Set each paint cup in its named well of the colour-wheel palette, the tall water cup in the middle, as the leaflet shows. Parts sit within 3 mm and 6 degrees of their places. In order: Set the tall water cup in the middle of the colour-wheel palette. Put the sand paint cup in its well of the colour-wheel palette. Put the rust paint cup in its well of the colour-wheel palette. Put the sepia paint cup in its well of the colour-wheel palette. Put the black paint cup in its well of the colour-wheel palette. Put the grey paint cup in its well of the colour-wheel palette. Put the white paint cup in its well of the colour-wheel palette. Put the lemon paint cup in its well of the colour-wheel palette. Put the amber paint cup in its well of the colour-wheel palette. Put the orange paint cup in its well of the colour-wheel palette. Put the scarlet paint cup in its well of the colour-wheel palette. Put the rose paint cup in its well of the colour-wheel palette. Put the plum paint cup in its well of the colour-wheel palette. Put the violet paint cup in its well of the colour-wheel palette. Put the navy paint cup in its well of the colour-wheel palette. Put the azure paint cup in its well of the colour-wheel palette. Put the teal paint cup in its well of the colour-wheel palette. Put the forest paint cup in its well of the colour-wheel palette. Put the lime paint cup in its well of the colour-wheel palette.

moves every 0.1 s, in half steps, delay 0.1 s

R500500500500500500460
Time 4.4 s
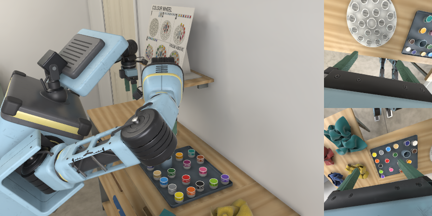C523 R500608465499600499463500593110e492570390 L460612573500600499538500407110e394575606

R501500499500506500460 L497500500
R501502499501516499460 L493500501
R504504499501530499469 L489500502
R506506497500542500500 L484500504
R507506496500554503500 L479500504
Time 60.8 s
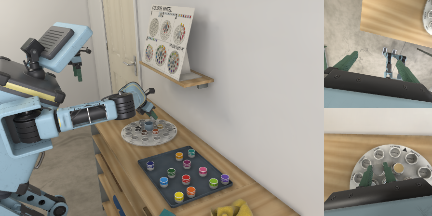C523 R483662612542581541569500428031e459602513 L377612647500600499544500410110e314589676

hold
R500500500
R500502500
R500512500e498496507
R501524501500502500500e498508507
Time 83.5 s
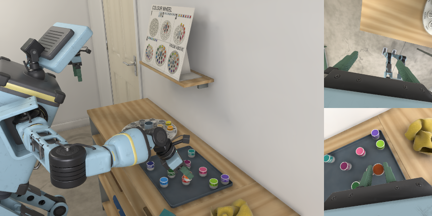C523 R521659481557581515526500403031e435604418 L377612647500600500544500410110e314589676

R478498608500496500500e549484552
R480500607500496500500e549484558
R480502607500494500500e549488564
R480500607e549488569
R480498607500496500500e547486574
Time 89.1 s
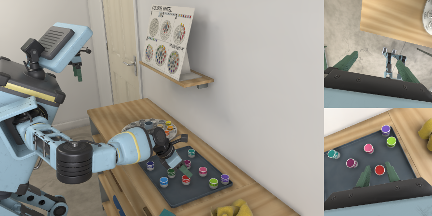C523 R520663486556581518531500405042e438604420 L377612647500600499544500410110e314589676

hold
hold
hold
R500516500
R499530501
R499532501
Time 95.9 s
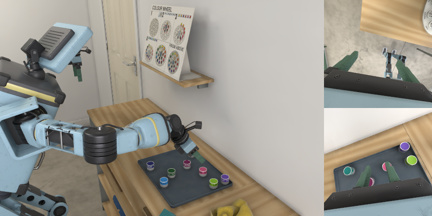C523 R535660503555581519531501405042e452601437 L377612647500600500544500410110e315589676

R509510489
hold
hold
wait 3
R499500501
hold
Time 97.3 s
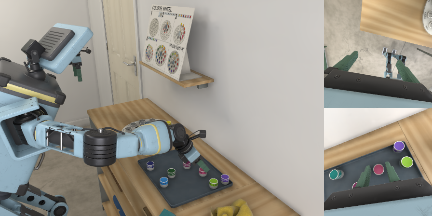C523 R538667499556581518531500405042e452604437 L377612647500600499544500410110e315590676

R499514501
hold
R500500500
R500500500500500500460
R500500500500500500460
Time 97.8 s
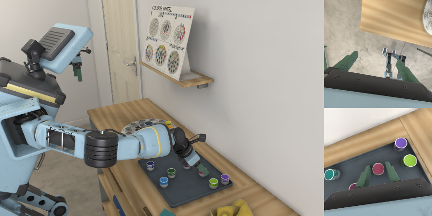C523 R538670499556581518531500405042e452605438 L377612647500600499544500410110e315590676

R500500500500500500463
hold
R500496500
R497474503
R491452511
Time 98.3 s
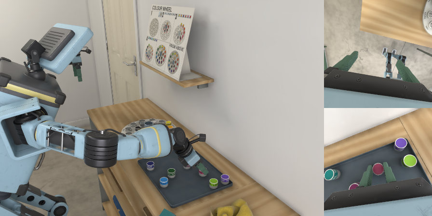C523 R538670499556581518531500405031e452605438 L377612647500600499544500410110e315590676

R471448533500498500500
R450456555500496500500e501478504
R440470570500496500500e504480507
R435488577500496500500e509490519
R433500577499496501500e513494523
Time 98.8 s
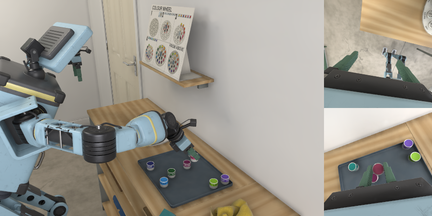C523 R528658510556581519533500406031e452600438 L377612647500600499544500410110e314589676

R434496576501496501500e516490529
R433500577501496501500
R433500577500496500500
R433500577500494500500
R434502576e521492552
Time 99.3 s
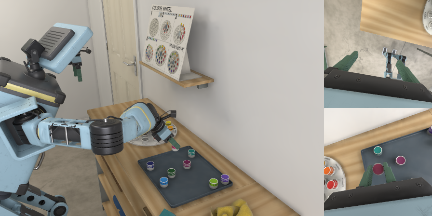C523 R509658531555581521536500407031e457599446 L377612647500600500544500410110e315589676

R434500576500496500500e521488557
R434498579500494500500e521490569
R433500577e519496573
R434502576500496500500e516500573
R434506576500494500500e513500575
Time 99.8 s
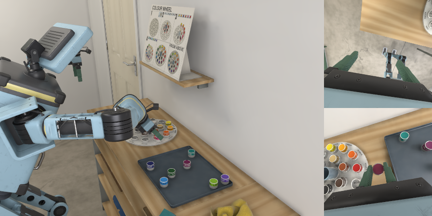C523 R491658552554581523540500408031e462597463 L377612647500600499544500410110e315589676

R437510573e509500582
R449522556500498500500
R466526537500496500500
R484520518
hold
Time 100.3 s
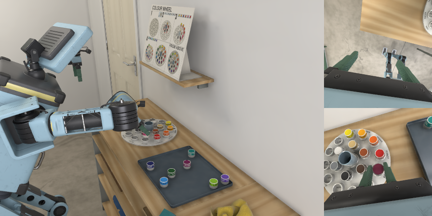C523 R475662569553581525543500410031e465599482 L377612647500600499544500410110e314589676

hold
hold
hold
R500510500
R500522500
R500530500
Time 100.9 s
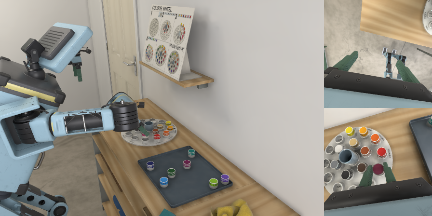C523 R475664570553581526544500410031e465600482 L377612647500600499544500410110e314589676

R501528499
R500518500
hold
hold
R500502500500500500511
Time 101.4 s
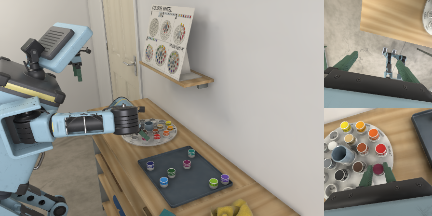C523 R475669569553581526544500410031e465603483 L377612647500600499544500410110e314589676

hold
hold
hold
R500484500
R500458500501502501500e499470496
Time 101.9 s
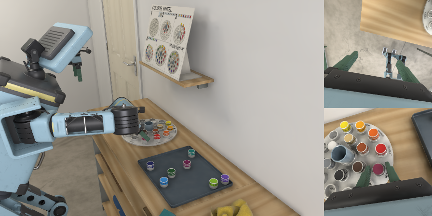C523 R475669569553581526544500410042e465603483 L377612647500600499544500410110e314589676

R513444485
R535446456500502500500
R554460432
R565482423499502501500e488490415
R569496419e484496416
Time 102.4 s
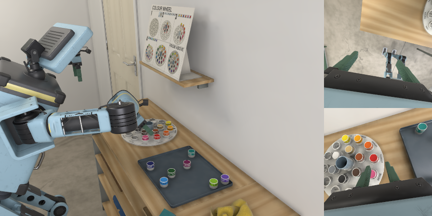C523 R482657561553581525542500409042e464597472 L377612647500600499544500410110e314589676

R568500417500504500500e481502422
R569504416e478508424
R568504417500502500500e477510431
R569504416500504500500e475510438
R568504417e476508446
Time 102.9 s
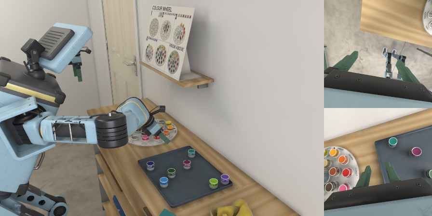C523 R501657538553581524540500408042e458597450 L377612647500600499544500410110e314589676

R566508418499502499500e477510455
R566512418499504499500e479512460
R559518428e484512471
R541530450500502500500e492512486
R525526471
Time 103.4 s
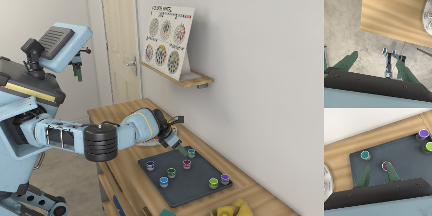C523 R519660516554581522538500407042e452600438 L377612647500600499544500410110e314589676

R509512489
hold
R500500500
hold
R500508500
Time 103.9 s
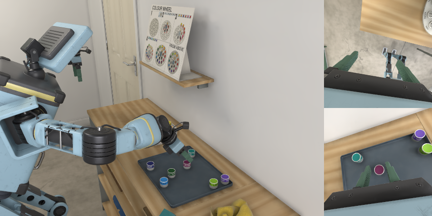C523 R523663513555581522537500407042e452601437 L377612647500600499544500410110e314589676

R499524501
R499532501
R500528500
R500518500
R500508500
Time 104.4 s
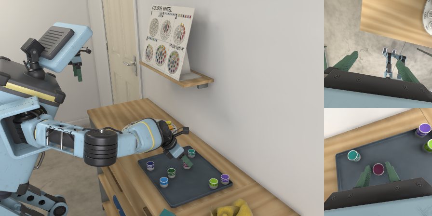C523 R523670513555581522537500407042e452604438 L377612647500600499544500410110e314589676

hold
hold
R500500500500500500460
R500500500500500500460
R500500500500500500465
hold
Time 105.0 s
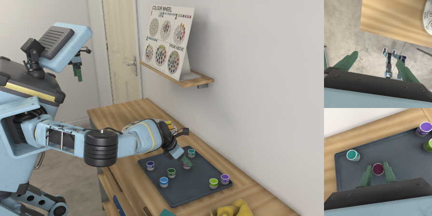C523 R523670513555581522537500407031e452604438 L377612647500600499544500410110e314589676

R499486501
R494460505
R480446522
R453452547500498500500e505476509
R436464566
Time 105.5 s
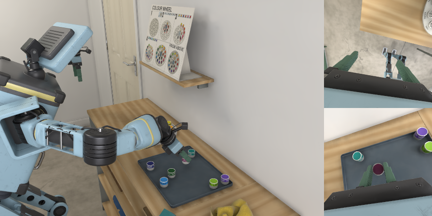C523 R521663515555581522537500407031e452602437 L377612647500600499544500410110e314589676

R430480574500498500500
R428492576
R427500577501498501500e524490549
R427502577500496500500e524488554
R428500576e525490564
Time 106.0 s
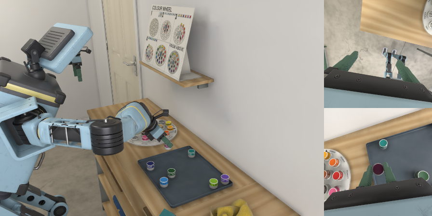C523 R501658535554581523539500408031e457598447 L377612647500600500544500410110e315589676

R426500576499498501500e525492570
R426500576500498503500e522494576
R427500577501496501500e517498580
R427500577e514496585
R427504577500498500500e510496595
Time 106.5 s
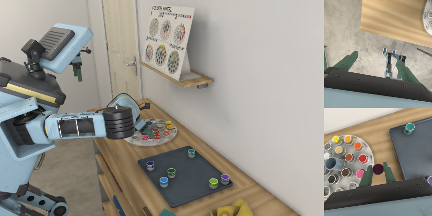C523 R481658555553581524541500409031e463597467 L377612647500600500544500410110e315589676

R428508576500498500500
R436516566500498500500
R453524547500498500500
R472524526500498500500
R490512510
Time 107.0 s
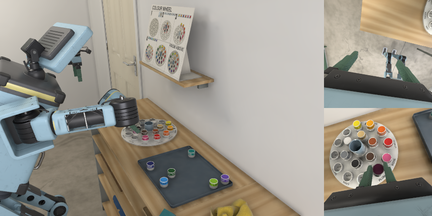C523 R463661574553581525543500410031e464599490 L377612647500600499544500410110e314589676

hold
hold
R500500500
R500506500
R500516500
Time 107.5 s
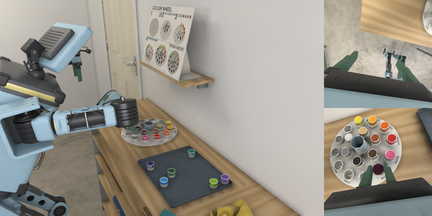C523 R461663575553581526543500410031e464600492 L377612647500600499544500410110e314589676

R501526499
R501528499e498510507
R500522500
hold
R500502500
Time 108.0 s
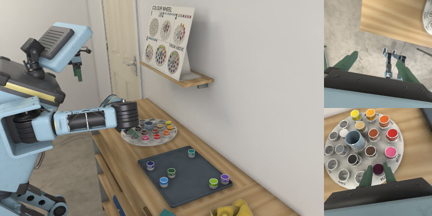C523 R462669575553581526543500410031e464602493 L377612647500600499544500410110e314589676

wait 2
R500502500500500500511
hold
R500502500
hold
R500484500
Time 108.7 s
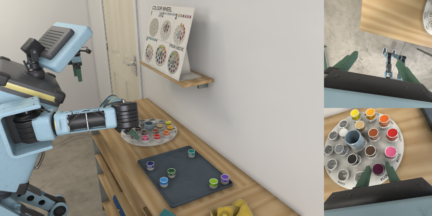C523 R462669575553581526543500410042e464603493 L377612647500600499544500410110e314589676

R501458499
R516444485500502500500
R542450460
R564464440500502500500e501474417
R574482430500502500500e497484409
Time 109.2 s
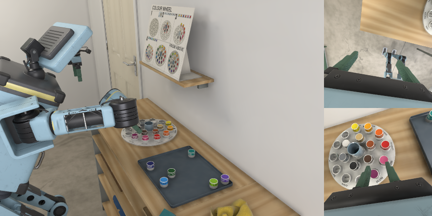C523 R468658569553581525542500409042e464598486 L377612647500600499544499410110e314589676

R574494427499504501500e494496409
R576498429500504500500e488506415
R576500429500504500500e485506418
R577502427e482504426
R577502427500504500500e481506433
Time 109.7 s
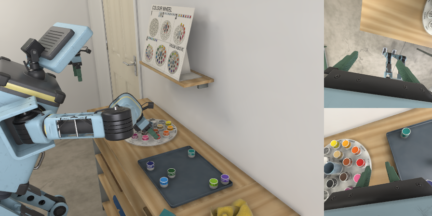C523 R489657549554581523540500408042e462596462 L377612647500600499544500410110e314589676

R576500429e479508437
R574500427500504500500e480504447
R576502426
R576502429499502499500
R576502429499504499500
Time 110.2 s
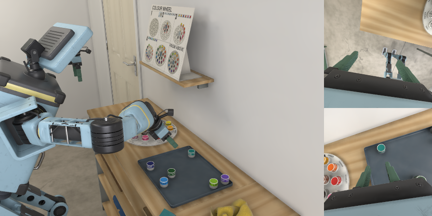C523 R510657529554581522537500407042e456598446 L377612647500600499544500410110e314589676

R574502427500504500500
R576500426e489502480
R576500429500504500500e491498484
R576500429e495502491
R576502429500504500500e499506499
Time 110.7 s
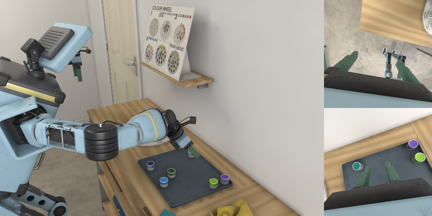C523 R532658509555581520534500406042e453600439 L377612647500600499544500410110e314589676

R576500429
R576506429499504499500
R573512429
R564518440
R547528456501502499500
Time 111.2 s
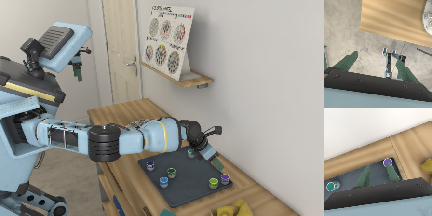C523 R552659490555581518531500405042e455603442 L377612647500600499544500410110e314589676

R525526477
R510512490499502499500
R501502499
hold
hold
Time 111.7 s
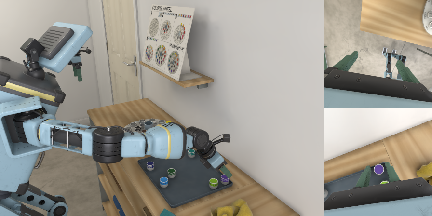C523 R557664485556581518530500405042e456606445 L377612647500600499544500410110e314589676

R501516501
R503530503
R501530504
R500522500
R499512499
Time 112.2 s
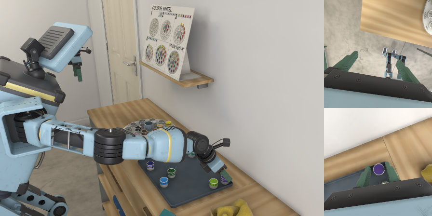C523 R558669486556581518530500405042e457608446 L377612647500600499544500410110e314589676

R500504500
hold
R500500500500500500460
R500500500500500500460
R500500500500500500460
hold
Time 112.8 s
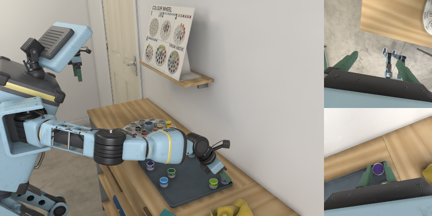C523 R558670486556581518530500405031e457609446 L377612647500600499544500410110e314589676

R499496501
R496474504
R490452510500498500500
R467446532e491468479
R443456556500496500500e485466473
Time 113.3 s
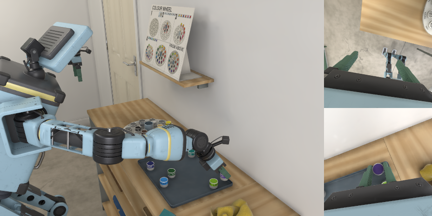C523 R557665487556581518531500405031e456606445 L377612647500600499544500410110e314589676

R429472570e485474476
R426488573501496501500
R426498573501496501500
R424500574501496501500
R423500576500496500500
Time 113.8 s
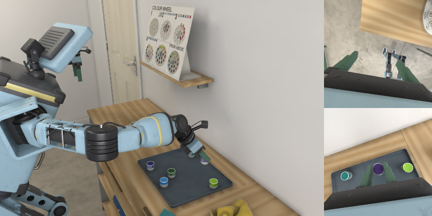C523 R538658504555581520534500406031e453600439 L377612647500600499544500410110e314589676

R424500574500496500500e508490514
R426502576499496501500e511488520
R427500574500496500500e513492526
R426502573501496501500e515494530
R424500574501494501500
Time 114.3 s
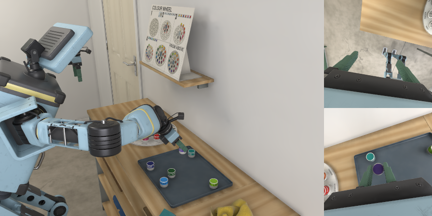C523 R517658525555581522537500407031e455599443 L377612647500600499544500410110e315589676

R424500574
R426500573499496501500
R424500574499496501500e521488557
R424500574500496500500e519488564
R424500574500496500500e518494568
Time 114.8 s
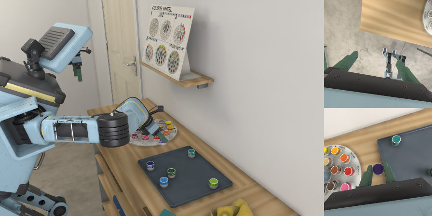C523 R495658545553581524541500409031e460597456 L377612647500600500544500410110e315589676

R424502574500496500500e516496575
R426498573500496500500e512492580
R426498573500496500500e507496587
R424500574500496500500e504500586
R424504574500494500500e499504592
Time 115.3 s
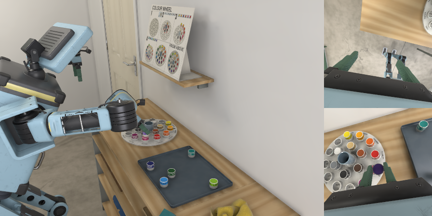C523 R474658565553581526544500410031e464595478 L377612647500600500544500410110e314589676

R424506574e493504595
R429510570500496500500e487506592
R443518556e488514572
R461528537501498501500e489518552
R481520518
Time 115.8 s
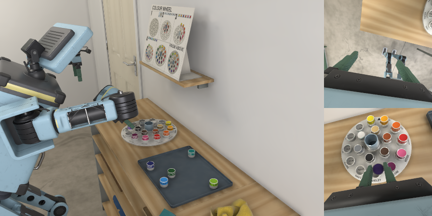C523 R455660584552581527548499412031e462597502 L377612647500600500544500410110e315589676

hold
hold
hold
R499510499
R499522499
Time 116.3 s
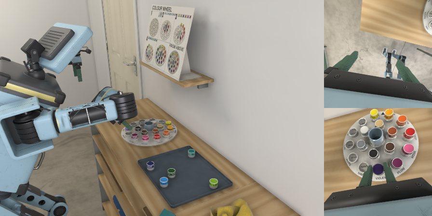C523 R452663586551581528548500412031e461599505 L377612647500600499544500410110e314589676

R500530500
R500528500
R500516500
hold
hold
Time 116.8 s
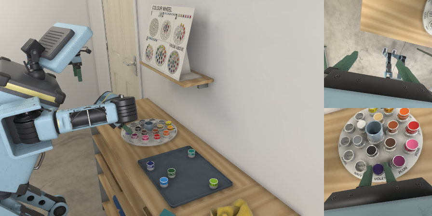C523 R452669586551581528548500412031e461603506 L377612647500600499544500410110e314589676

hold
R500504500500500500511
hold
hold
hold
R500484500
